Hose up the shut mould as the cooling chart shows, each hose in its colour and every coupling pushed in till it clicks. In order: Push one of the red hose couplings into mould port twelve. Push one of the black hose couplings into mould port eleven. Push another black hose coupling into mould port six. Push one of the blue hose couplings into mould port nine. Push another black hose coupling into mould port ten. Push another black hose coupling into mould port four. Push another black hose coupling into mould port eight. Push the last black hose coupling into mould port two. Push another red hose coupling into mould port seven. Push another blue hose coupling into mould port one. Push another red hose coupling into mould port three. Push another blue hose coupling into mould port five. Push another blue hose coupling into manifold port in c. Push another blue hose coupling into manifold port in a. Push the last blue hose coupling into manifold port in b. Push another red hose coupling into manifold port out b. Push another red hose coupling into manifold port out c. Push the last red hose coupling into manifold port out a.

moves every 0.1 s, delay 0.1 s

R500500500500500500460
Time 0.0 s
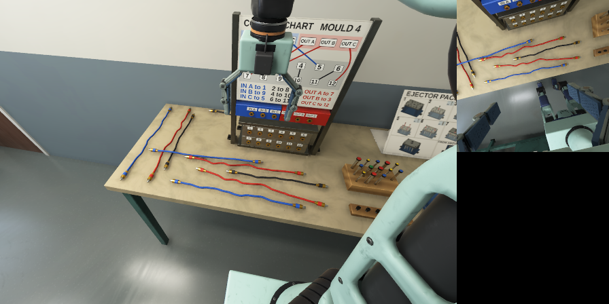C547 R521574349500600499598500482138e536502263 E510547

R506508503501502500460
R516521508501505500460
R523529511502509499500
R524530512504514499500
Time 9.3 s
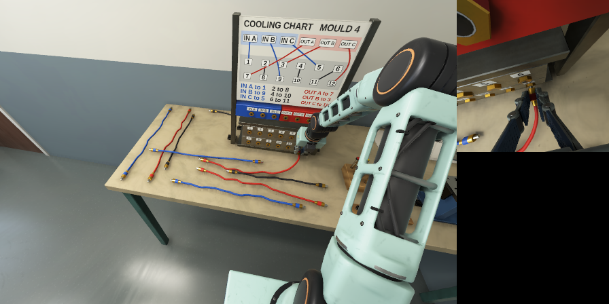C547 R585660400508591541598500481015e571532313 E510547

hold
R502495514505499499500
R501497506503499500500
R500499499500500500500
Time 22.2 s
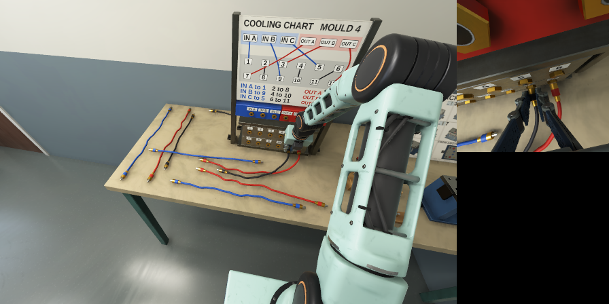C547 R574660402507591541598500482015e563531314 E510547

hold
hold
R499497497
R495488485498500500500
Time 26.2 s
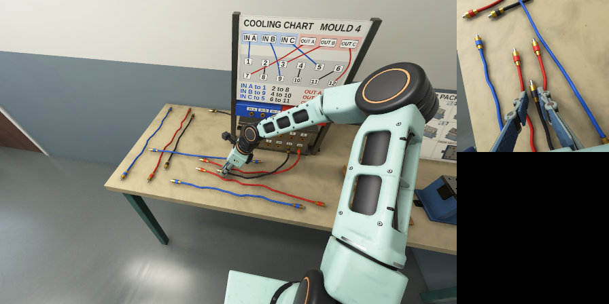C547 R499667377461591515535500594023e573545321 E510547

R500502500
hold
R500500500500500500477
hold
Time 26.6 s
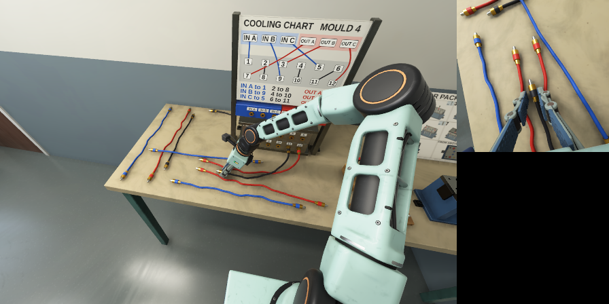C547 R499669377461591514535500594023e573546321 E510547

R500500500
hold
hold
hold
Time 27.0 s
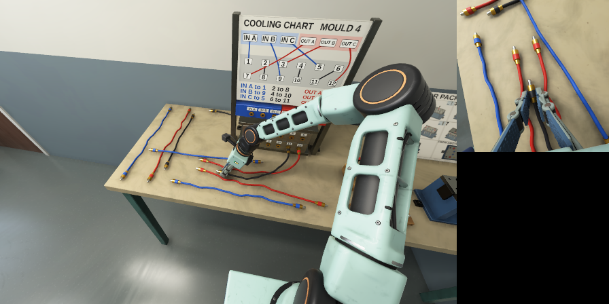C547 R499669377461591514535500594015e573546321 E510547

hold
hold
R501485500
R505469500500502500500
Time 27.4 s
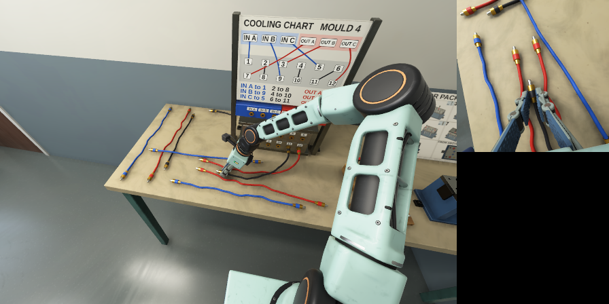C547 R499669377461591514535500594015e573546321 E510547

R517464501500507500500
R527469502500512500500
R532477502499515501500
R532484502499517500500
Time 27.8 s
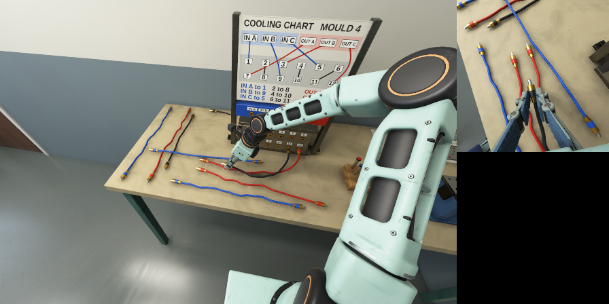C547 R506655377463591519544499590015e576535312 E510547

R533489502500517500500
R533491502500517500500
R535492502500518500500
R535493502499518499500
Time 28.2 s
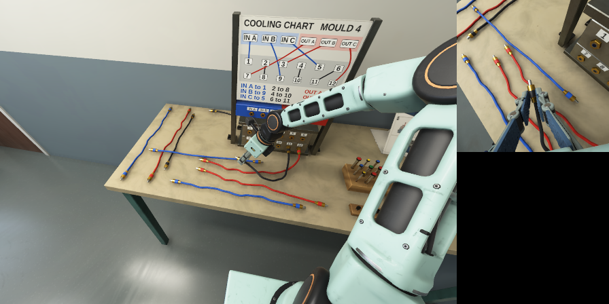C547 R520649378469591527566500575015e577527302 E510547

R535493502500518500500
R535493502500518500500
R536492502500518500500
R534492502500517499500
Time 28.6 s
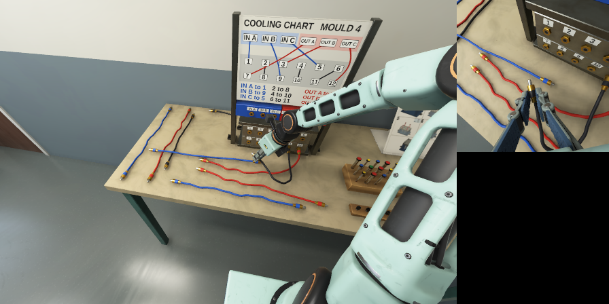C547 R536646379477591535584500554015e574521295 E510547

R534493502500517499500
R535493502499518500500
R535493502499518500500
R535493502500518499500
